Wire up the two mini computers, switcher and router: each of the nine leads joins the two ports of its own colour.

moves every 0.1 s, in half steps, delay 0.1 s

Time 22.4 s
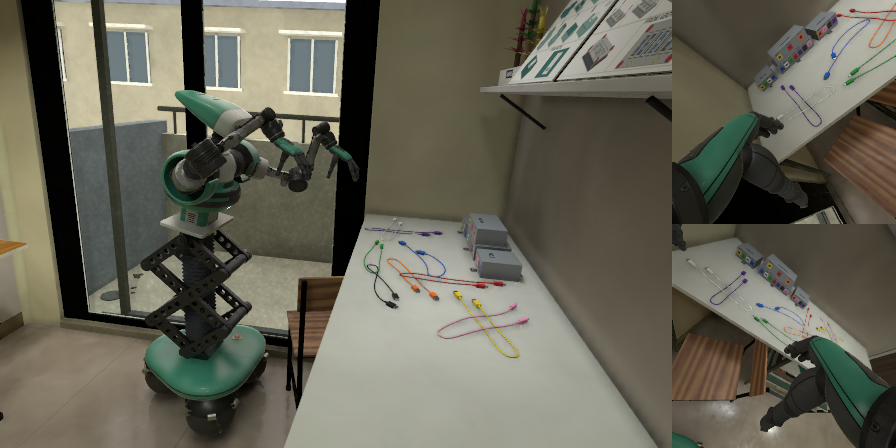C517 R466578651500600501598500478096t515488623i521606624m504606625r487607622l472604602e406557583 L512593727500600500402500521096t515512623i521394624m504394625r487393622l472396602e460609779

hold
R497502489504504498500
R493508475514510497500
R488518448518514495500
R480530419520514494500 L499498499
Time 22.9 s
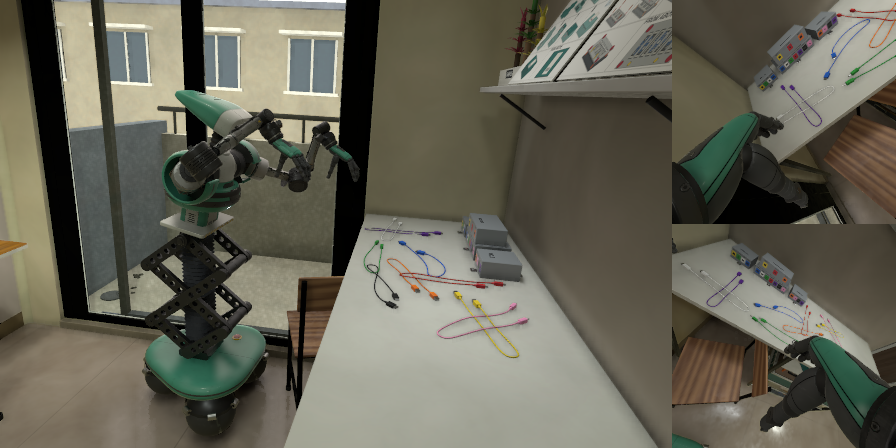C517 R465580647502600507596500473096t515488623i521606624m504606625r487607622l472604602e404560581 L512594727500600500402500521096t515512623i521394624m504394625r487393622l472396602e460609779

R475536403520514494500
R475536400518514495500
R476536402515512495500
R478536403514512494500
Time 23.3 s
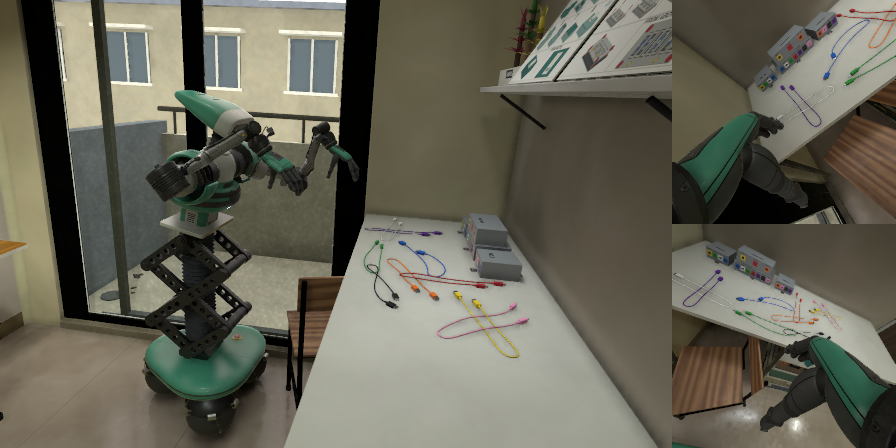C517 R460587627508598521593500463096t515488623i521606624m504606625r487607622l472604602e382573570 L511593727500600500402500521096t515512623i521394624m504394625r487393622l472396602e460609779

R476538402514512494500
R476538402514512494500
R477536405515512492500e400540519
R477534407518514492500e410538526
